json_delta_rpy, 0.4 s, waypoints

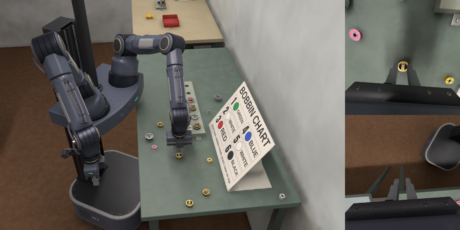R 308 -482 163, 0 0 -100, -50 86 0, 15. L 487 -112 29, 0 0 -100, 88 48 0, 22. Base. Camera 889 -1094 1155, -31 70 -65, 91 41 0

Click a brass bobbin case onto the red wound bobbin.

{"right": {"position": {"x": 0.1, "y": -0.1, "z": -0.1}}, "left": {"position": {"x": 0.2, "y": 0.2, "z": 5.8}, "rotation": {"roll": -0.1, "pitch": -0.2, "yaw": 0.0}, "grip": 0.00}}
